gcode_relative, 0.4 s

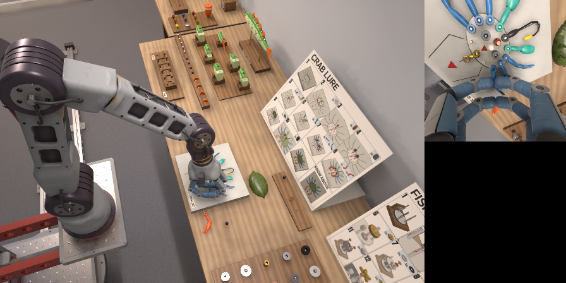R 708 -95 35, 7 -22 -97, 91 -39 15, 1, tips 18 -10 131, 18 7 131, -18 6 130, -18 -6 130. Camera 577 -514 929, 18 55 -82, 95 -30 1

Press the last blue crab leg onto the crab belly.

G91 G1 X1.5 Y0.1 Z-4.3 A-0.2 B0.1 C1.0 S0.5
